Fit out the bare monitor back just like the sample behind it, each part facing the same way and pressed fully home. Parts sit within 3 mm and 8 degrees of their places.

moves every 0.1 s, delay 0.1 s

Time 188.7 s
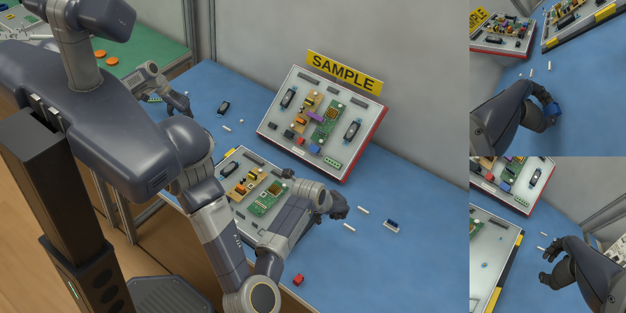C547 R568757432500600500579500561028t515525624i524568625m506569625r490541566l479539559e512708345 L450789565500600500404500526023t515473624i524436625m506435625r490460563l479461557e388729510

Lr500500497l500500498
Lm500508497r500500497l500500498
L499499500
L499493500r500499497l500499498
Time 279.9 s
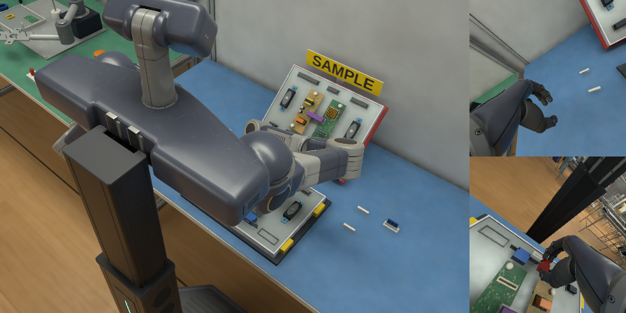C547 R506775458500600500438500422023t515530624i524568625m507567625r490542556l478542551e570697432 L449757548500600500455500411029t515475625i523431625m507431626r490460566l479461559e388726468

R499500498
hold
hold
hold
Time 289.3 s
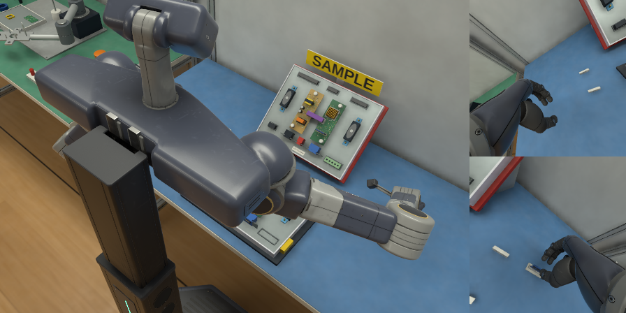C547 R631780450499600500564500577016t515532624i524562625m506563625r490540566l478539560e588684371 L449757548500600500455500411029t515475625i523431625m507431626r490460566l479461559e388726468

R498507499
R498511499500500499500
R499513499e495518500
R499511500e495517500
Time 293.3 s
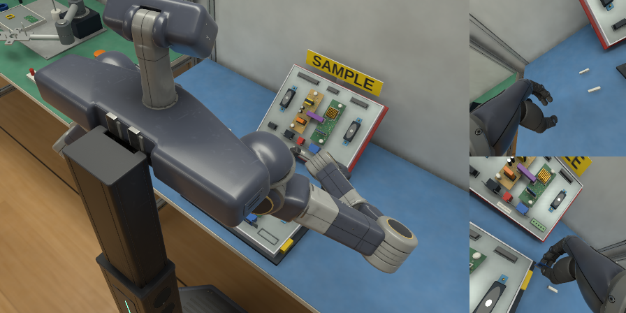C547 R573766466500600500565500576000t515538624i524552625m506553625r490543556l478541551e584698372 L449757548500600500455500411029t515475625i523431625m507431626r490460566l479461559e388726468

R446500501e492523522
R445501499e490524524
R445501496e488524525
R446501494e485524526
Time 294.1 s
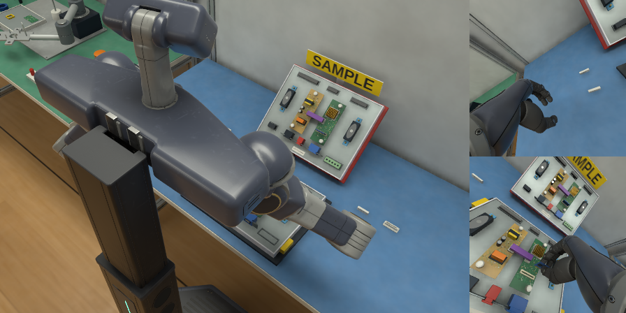C547 R528769463500600501565500576000t515538624i523552625m506553625r490543556l478541551e572719391 L449757548500600500455500411029t515475625i523431625m507431626r490460566l479461559e388726468

R493517497
R498512499
R500506499
hold
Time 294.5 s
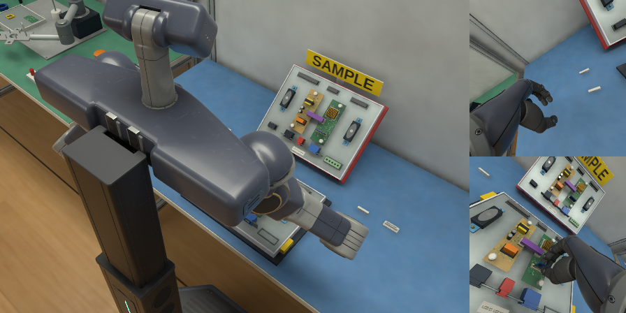C547 R525775462500600500565500576000t515538624i523552625m506553625r490543556l478541551e569722392 L449757548500600500455500411029t515475625i523431625m507431626r490460566l479461559e388726468

hold
hold
R500500499500501499500i499494498
R500501499501501498500
R500501498502500498500
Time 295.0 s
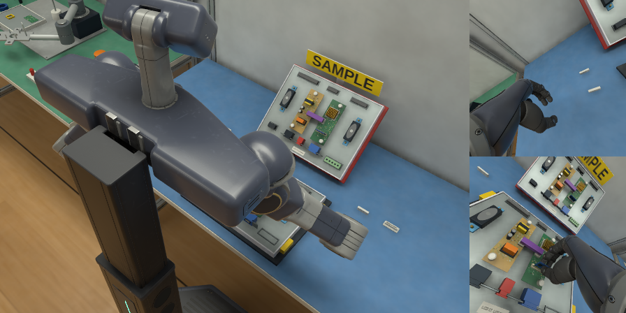C547 R525775462501600500566499575000t515538624i524552625m506553625r490543556l478541551e569722393 L449757548500600500455500411029t515475625i523431625m507431626r490460566l479461559e388726468

R499502498502500498500
R499502498
R499502499501500499500
R500502499
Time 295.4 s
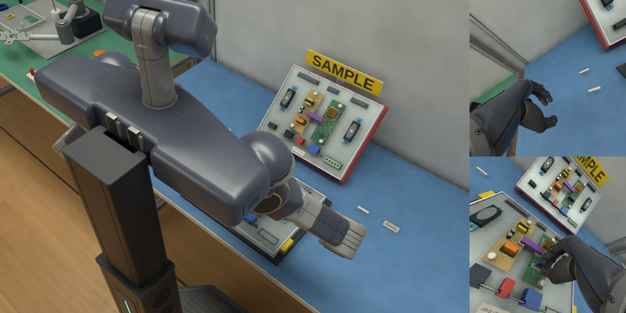C547 R525776462503600503566496575000t515538624i524552625m506553625r490543556l478541551e568723393 L449757548500600500455500411029t515475625i523431625m507431626r490460566l479461559e388726468

R500503499
R500503499
hold
hold
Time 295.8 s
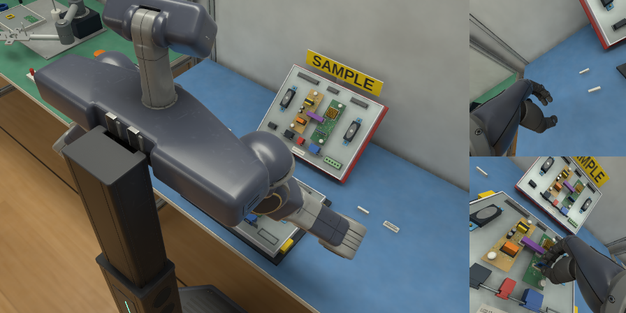C547 R525777462504600503566495575000t515538624i524552625m506553625r490543556l478541551e568723393 L449757548500600500455500411029t515475625i523431625m507431626r490460566l479461559e388726468

R500505498t503515495i498493498m499493497
R500508498t503517493i498492497m499492496
R500511498t503518493
R499512499i498491496
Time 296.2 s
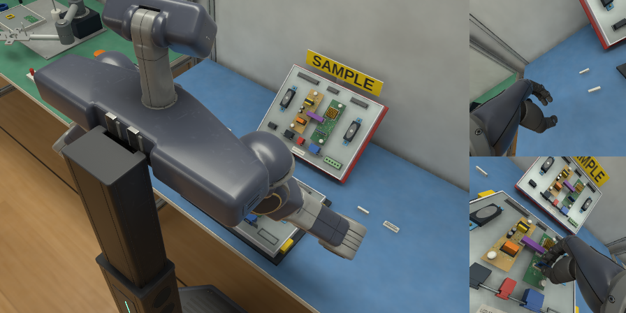C547 R525778462504600504566494575000t515539623i524552626m506553625r490543556l478541551e568723393 L449757548500600500455500411029t515475625i523431625m507431626r490460566l479461559e388726468

R499512498t503516494i497491496m499491495
R500510498
hold
R500507498
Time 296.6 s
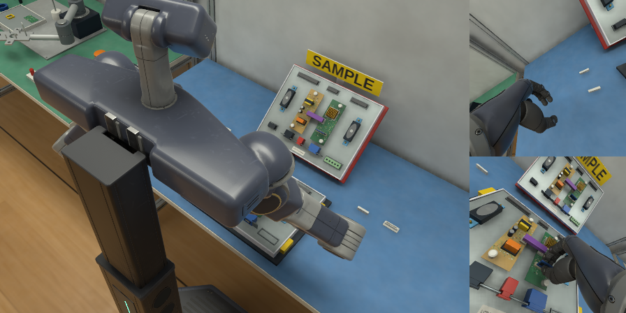C547 R525780462504600504566495575000t515539623i524552625m505553624r490543556l478541551e568723392 L449757548500600500455500411029t515475625i523431625m507431626r490460566l479461559e388726468

hold
hold
R500503498m500492497 L500499499
R500500498
R500497498
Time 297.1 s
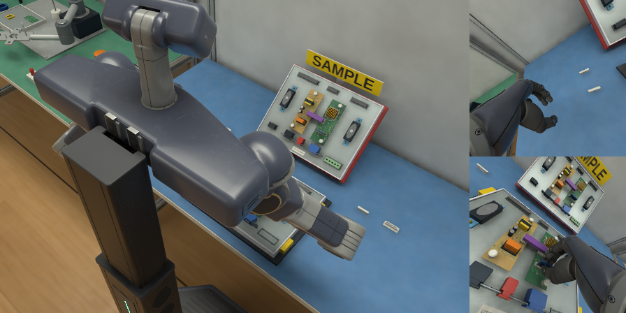C547 R525780462504600504566495575000t515539623i524552625m505553625r490543556l478541551e568723392 L449758548500600500455500411029t515475625i523431625m507431626r490460566l479461559e388726468

R500495498
hold
hold
R500499498
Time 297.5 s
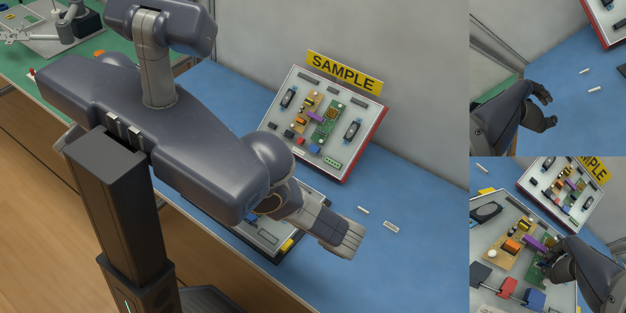C547 R525780462504600503566495575000t515539624i524552625m506553625r490543556l478541551e568723392 L449757548500600500455500410029t515475625i523431625m507431626r490460566l479461559e388726468

hold
R500499499
hold
hold
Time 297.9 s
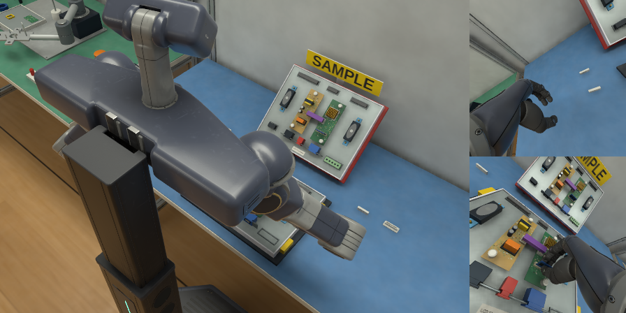C547 R525780462504600503566495575000t515539624i524552625m506553625r490543556l478541551e568723392 L449757548500600500455500411029t515475625i523431625m507431626r490460566l479461559e388726468

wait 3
Rt502516494
Rt501508497i499496498m500496498
Rt500499500i500501500m500501500
Rt500498500i500502500m500502500
Rt500497500i500503500m500503500
Rt500497500i500504500m500504500
Ri500503500
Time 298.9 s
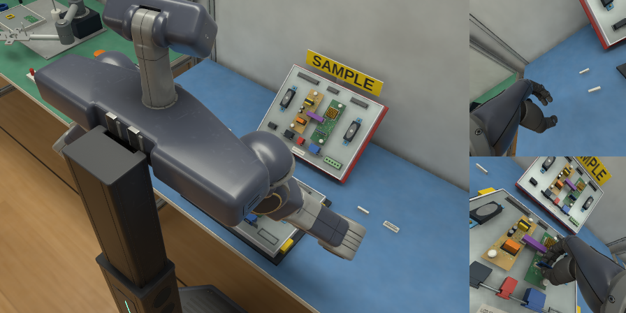C547 R525779462504600503566495575005t515536624i524555625m506556625r490543556l478541551e568723392 L449757548500600500455500411029t515475625i523431625m507431626r490460566l479461559e388726468

Rt500499500i500504500m500503500r500499502l500499503
Rr500498506
Rr500498504l501497504
Rr500497504l501499504
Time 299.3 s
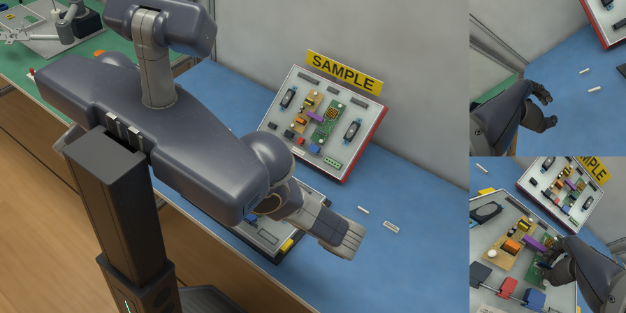C547 R525779462504600503566495575010t515534624i524559625m506559625r490541559l478540554e568723392 L449757548500600500455500411029t515475625i523431625m507431626r490460566l479461559e388726468

Rr500499505l500500503
Rl500501503
R500500499l500500502
Rr500500502
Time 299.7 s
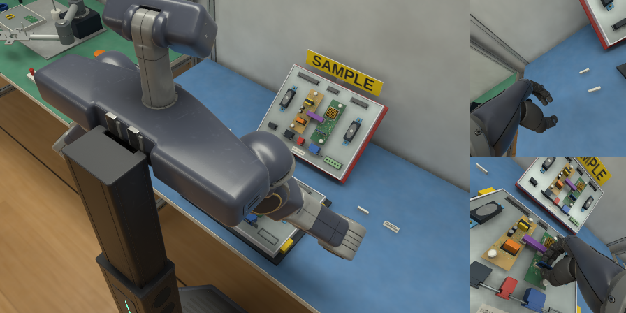C547 R525780462504600503566495575010t515534624i524560625m506559625r490540565l478540558e568723392 L449757548500600500455500411029t515475625i523431625m507431626r490460566l479461559e388726468

Rr500500501
R500501498l501500501
hold
hold
R501498499 L500499500
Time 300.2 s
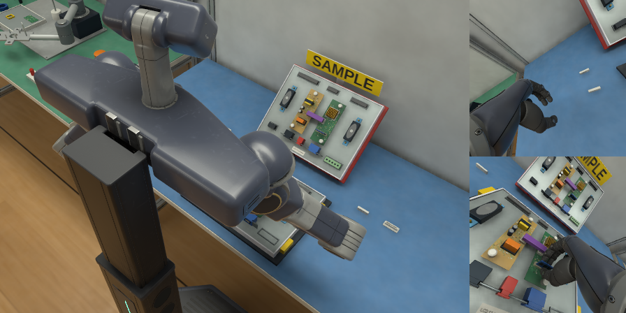C547 R525780462504600503566495575010t515534624i524560625m506559625r490540566l479539559e568723392 L449757548500600500455500411029t515475625i523431625m507431626r490460566l479461559e388726468

R500491499 L503499505500499500500
R500482500t500495501i500505500m501505500 L506499512500498500500
R504471501t500487501i500513500m501514500 L511500524500496500500
R510463503500501500500t500486500i500514500m500514500 L514500535500493500500
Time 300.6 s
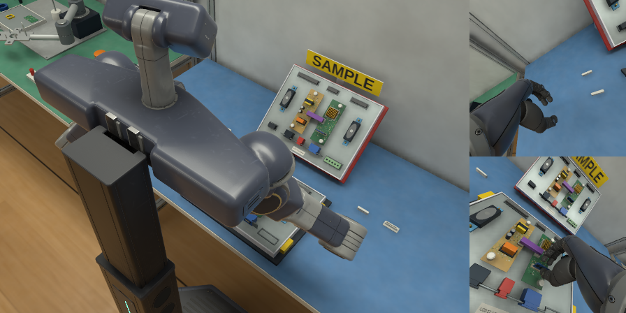C547 R525774462504600503566495575015t515532624i524562625m506562625r490540566l479539559e568723392 L451757553500600499457500409029t515475625i523431625m507431626r490460566l479461559e389726472

R523463506m500510500 L514500544501491500500e514489543
R536468509499501501500 L512499549501490500500
R546479509500502501500e518479484 L505498551501489500500
R551489507500502500500e517478479 L496498551501488500500
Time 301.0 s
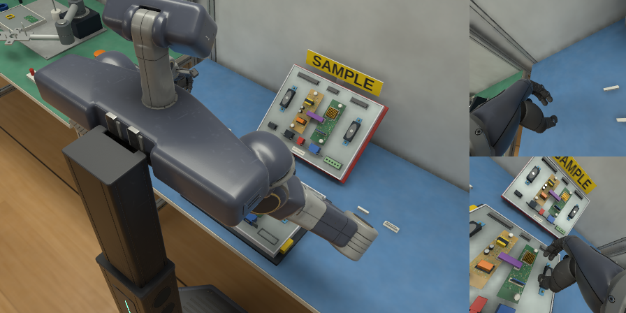C547 R537759466503600502567496574039t515520624i524574625m506574625r490540566l479539559e573718390 L456758573500600499470499405029t515475625i523431625m507431626r490460566l479461559e395721490

R553495503500502500500e513479475 L483500548501487500500
R553498499500503501500e510480473 L472503542501487500500
R553499493500503501500e507481471 L462509534502488500500
R552499487500503500500e504482469 L456515527502488500500
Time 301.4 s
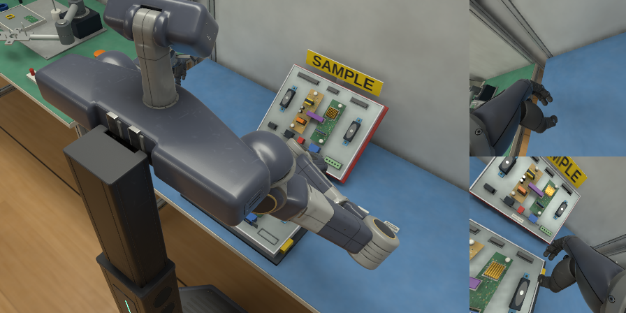C547 R561758468502600501570498571040t515520624i524574625m506574625r490540566l479539559e579709379 L448759594500600499489499401029t515475625i523431625m507431626r490460566l479461559e400715502

R550499481500503500500e501482467 L454521519501490500500
R547499475500503500500e499482466 L455525514501491500500
R544500469500503500500e495482464 L459530509501493500500
R540500464500502501500e492480463 L467533505501495501500
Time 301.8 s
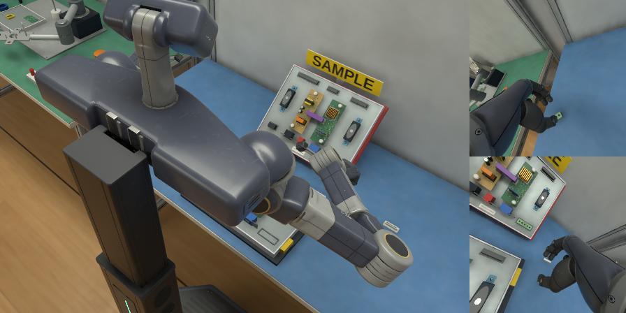C547 R583758459502600501573498568040t515520624i524574625m506574625r490540566l479539559e580701365 L428769602500600500503500400029t515475625i523431625m507431626r490460566l479461559e400714502

R535499459500502501500e489479464 L477531502501496501500
R532500456500503500500 L487527500
R527500456499502500500 L494518500
R522499457499502501500 L498511499
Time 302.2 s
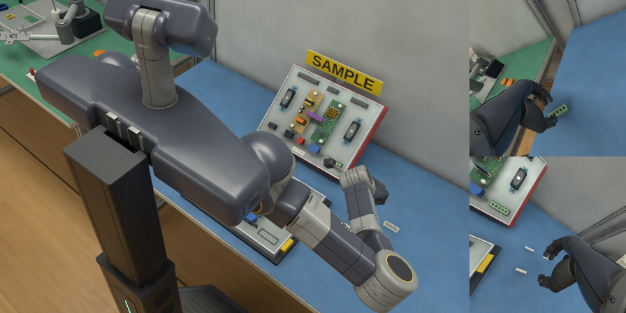C547 R599758441501600501575499566040t515520624i524574625m506574625r490540566l479539559e575692348 L420782603500600500508500400029t515475625i523431625m507431626r490460566l479461559e401716502

R517499463e486481477 L499505499
R512500471500501500500e490483484
R508500480500501500500e493490490
R504500488e496494494
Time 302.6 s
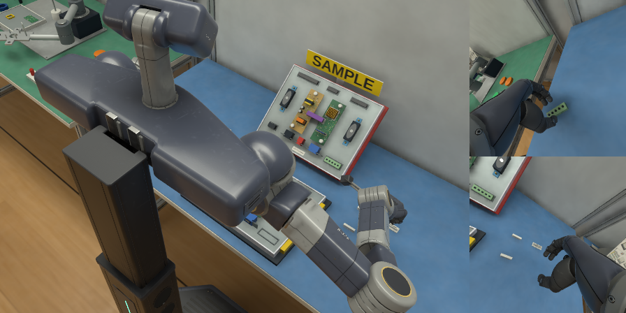C547 R606758427500600500577500564040t515520624i524574625m506574625r490540566l479539559e569684337 L419784603500600500508500400029t515475625i523431625m507431626r490460566l479461559e403716502

R501499494e499497499
hold
hold
hold
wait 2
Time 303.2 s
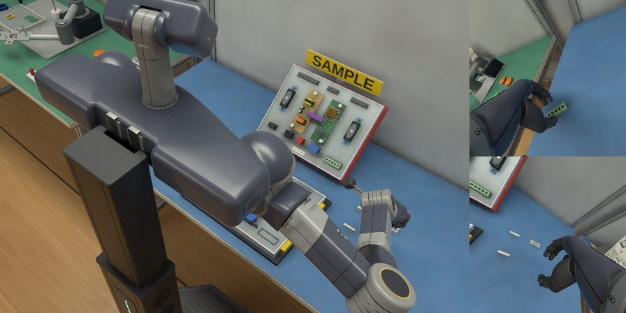C547 R607758425500600500577500564040t515520624i524574625m506574625r490540566l479539559e568682335 L419784603500600500508500400029t515475625i523431625m507431626r490460566l479461559e403716502

hold
R499499500
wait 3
L500503499
L501507500
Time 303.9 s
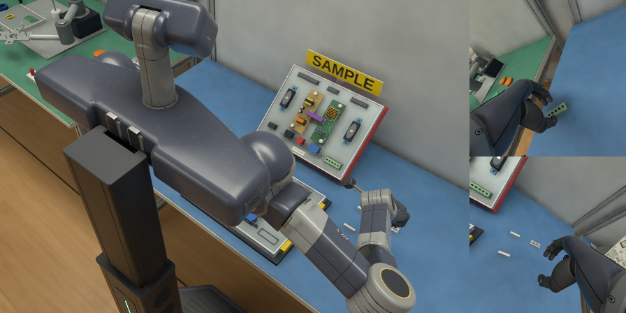C547 R607757425500600500577500564040t515520624i524574625m506574625r490540566l479539559e568682335 L419785603500600500508501400029t515475625i523431625m507431626r490460566l479461559e403716502

L501511500499500499500
R500500499 L500513500
L500511499
L500508499
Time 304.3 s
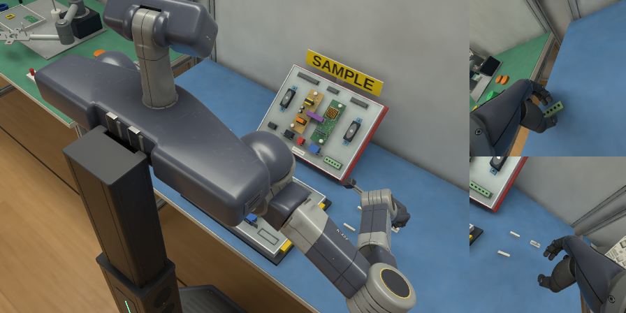C547 R607757425500600500577500564040t515520624i524574625m506574625r490540566l479539559e568682335 L420790603500600499508499400029t515475625i523431625m507431626r490460566l479461559e405716503

hold
L499500499
hold
Lt500494500i500504501m500506500
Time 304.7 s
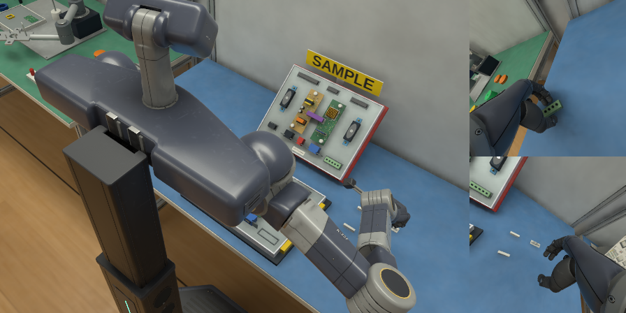C547 R607757425500600500577500564040t515520624i524574625m506574625r490540566l479539559e568682335 L420792603500600499508499400029t515475625i523431625m507431626r490460566l479461559e406717504

Li500504501
Lt500494500i500505500m500506500
Lt499495499i500508499m500506499
L500499499t499495500m500506500
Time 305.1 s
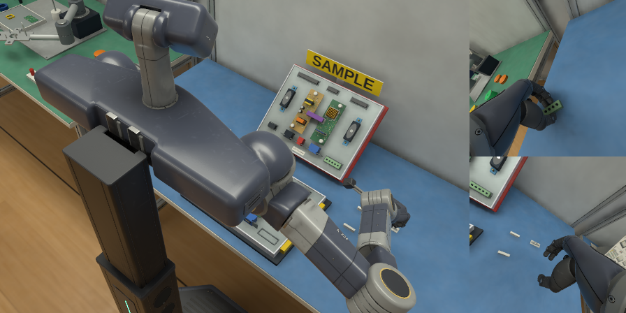C547 R607757425500600500577500564040t515520624i524574625m506574625r490540566l479539559e568682335 L420792603500600500508499400018t516469625i523435626m507437626r490460566l479461559e406717504

Lt500499500i500506500m500501500
Lt501496499i500500499m500501499
Lt501491497i500502499m499503498r500499498l500499499
Lt501487495i499503498m499505497r500500497l501500497
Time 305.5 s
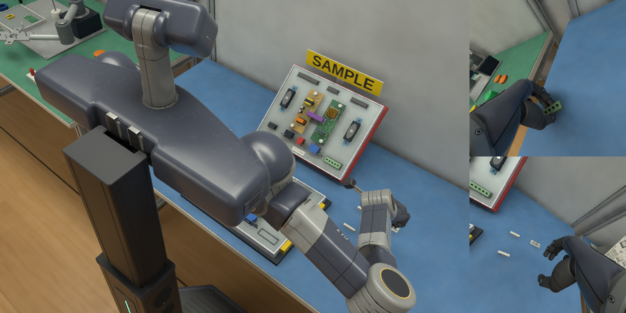C547 R607757425500600500577500564040t515520624i524574625m506574625r490540566l479539559e568682335 L420791603500600500508499400015t515469625i524439625m507439626r490460566l479461559e406717504

Lt501488496i499505498m499506497
Li499506499r500500497l501500497
Li499506498m500506498r500500497
Ll500500498
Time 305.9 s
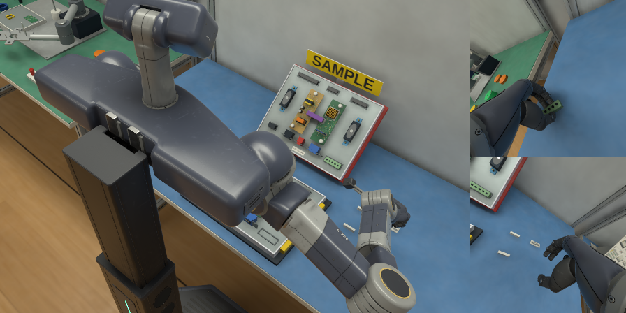C547 R607757425500600500577500564040t515520624i524574625m506574625r490540566l479539559e568682335 L420792603500600499508499400013t516467624i524438625m506439625r490460562l479461556e406717504

Li499506498r500500497l500500498
hold
Lr500499497l500499498
hold
L499499500
Lr500499499l500499499
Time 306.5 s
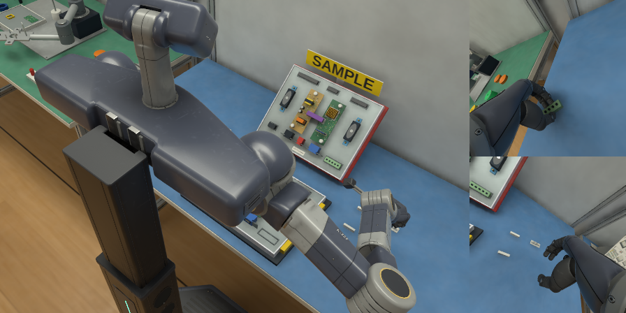C547 R607757425500600500577500564040t515520624i524574625m506574625r490540566l479539559e568682335 L420792603500600499508499400013t515467624i523439625m506439625r490459558l479460553e406717504

hold
hold
L499493499r499499499l500499499
L500485499
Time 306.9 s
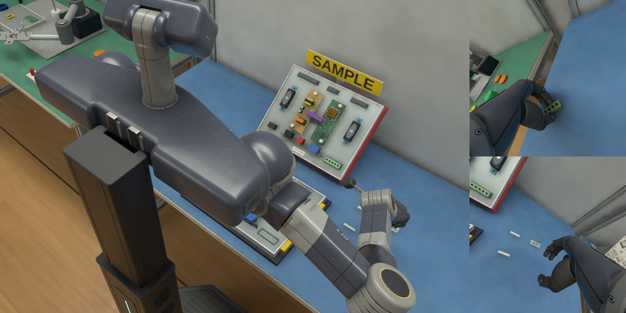C547 R607757425500600500577500564040t515520624i524574625m506574625r490540566l479539559e568682335 L420791603500600499508499400013t515467624i523439625m506439625r490459557l478459552e406717504

L502473498
L506463497e485495496
L516460492500502500500e487496496
L529464486500503500500e493499496
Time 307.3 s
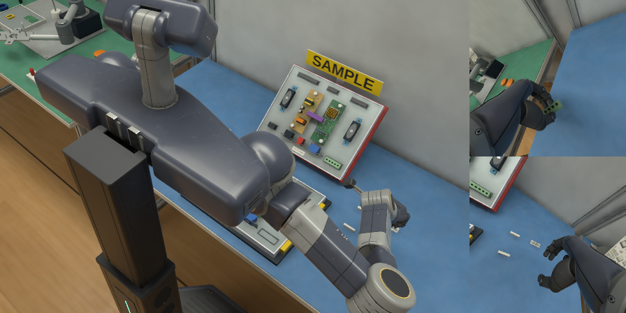C547 R607758425500600500577500564040t515520624i524574625m506574625r490540566l479539559e568682335 L422778603500600500507500400013t515467624i523439625m506439625r490458556l478458551e402716502

L539476482500504500500e499503496
L545488479499505500500e504506497
L547495476499505500500e508508497
L546497475500506500500e509508497
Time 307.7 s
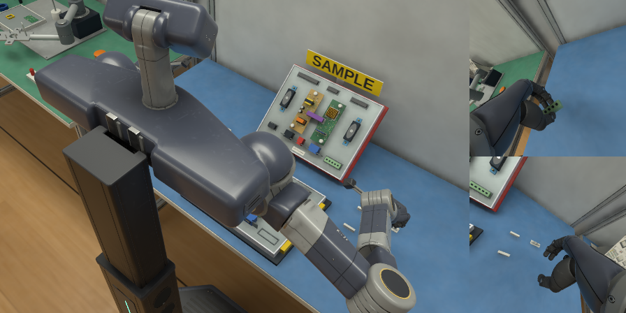C547 R607758425500600500577500564040t515520624i524574625m506574625r490540566l479539559e568682335 L440769595500600500501500400013t515467624i523439625m506439625r490458556l478458551e400717500

L546499473500506500500e510508497
L545500472500505500500e511508498
L544500471500506500500e512508499
L543499470499506500500e512507499
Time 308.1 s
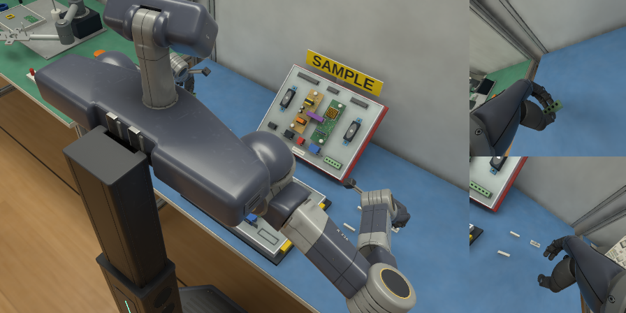C547 R607758425500600500577500564040t515520624i524574625m506574625r490540566l479539559e568682335 L460769584500600501493501400013t515467624i523439625m506439625r490458556l478458551e405721498

L541499468499506499500e512507499
L540500467500506499500t500490497r500499499e512507498
L539500465500506500500e513507498
L538499463500506500500e514506499
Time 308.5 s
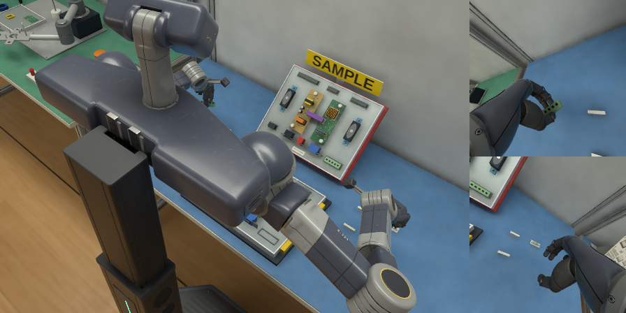C547 R607758425500600500577500564040t515520624i524574625m506574625r490540566l479539559e568682335 L479769570500600500483500401013t515467624i523439625m506439625r490458556l478458551e410725497

L536499462500506500500
L534500461499506500500
L533500460499506500500e514505498
L531500459500506500500e514504499
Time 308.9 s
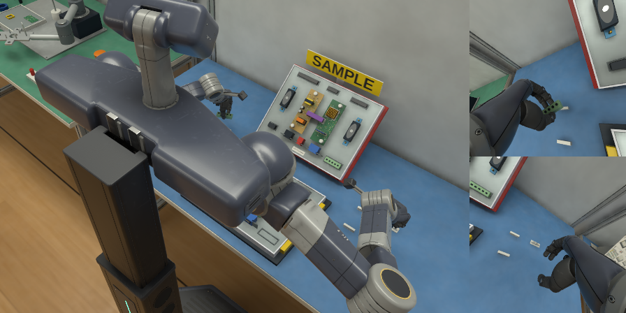C547 R607758425500600500577500564040t515520624i524574625m506574625r490540566l479539559e568682335 L496769553500600500474500403013t515468624i523439625m506439625r490457556l478458551e416728496

L529499457500506500500e514505498
L527499455500507500500e515506497
L525499455500507500500e515505496
L524500453499506500500e516505496
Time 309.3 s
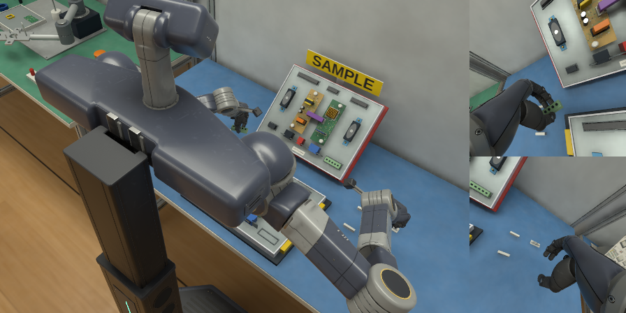C547 R607758425500600500577500564040t515520624i524574625m506574625r490540566l479539559e568682335 L510769534500600500465500406013t515468624i523439625m506439625r490457556l478458551e422730495

L522500453499506499500e516505496
L520500452500506500500e516505495
L517499451500506500500e517504495
L515500450500506500500e517504494
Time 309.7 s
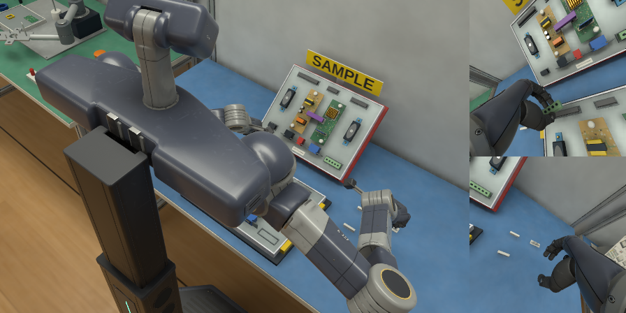C547 R607758425500600500577500564040t515520624i524574625m506574625r490540566l479539559e568682335 L520769513500600500456500410013t515468624i523439625m506439625r490457556l478458551e429732493

L513500450500506500500e518504494
L512499449500506500500e519503493
L510500449499506500500e520503492
L508500449499506500500e520502492
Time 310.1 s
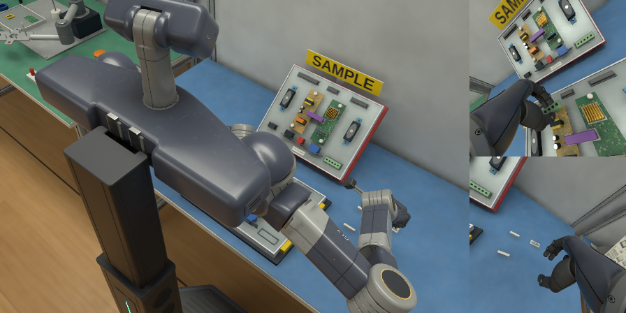C547 R607758425500600500577500564040t515520624i524574625m506574625r490540566l479539559e568682335 L527769490500600500448500414013t515468624i523439625m506439625r490457556l478458551e438734490

L506499448500506500500e521502491
L504499448500505499500e523501490
L503500448500505499500e524500489
L502500448500506500500e525499488
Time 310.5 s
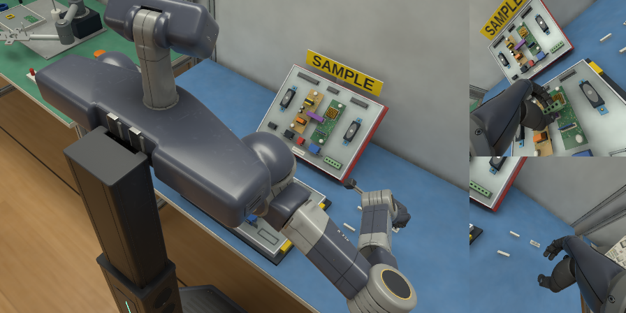C547 R607758425500600500577500564040t515520624i524574625m506574625r490540566l479539559e568682335 L530769467500600500441500419013t515468624i523439625m506439625r490457556l478458551e447735486

L500502448499506500500e525499486
L498504448499505500500
L497509452500504500500
L497514459500504500500
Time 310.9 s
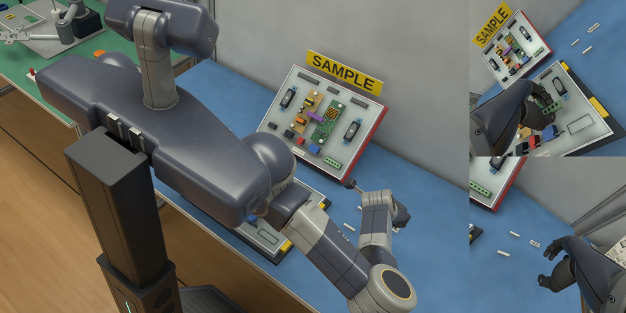C547 R607758425500600500577500564040t515520624i524574625m506574625r490540566l479539559e568682335 L531770444500600500435500424013t515468624i523439625m506439625r490457556l478458551e458735480

L497520473499503500500
L498522487
L498518495
L499511499e500499501
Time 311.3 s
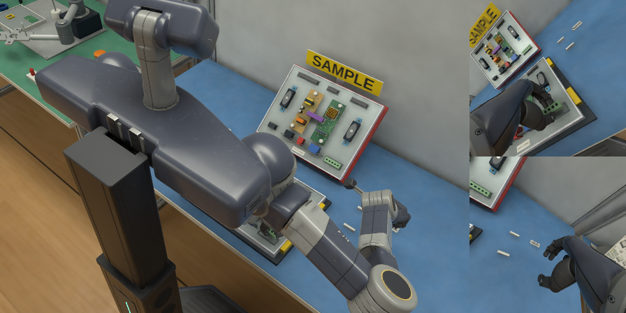C547 R607758425500600500577500564040t515520624i524574625m506574625r490540566l479539559e568682335 L531779434499600500433499426013t515468624i523439625m506439625r490457556l478458551e462735474

L499505500
hold
hold
hold
hold
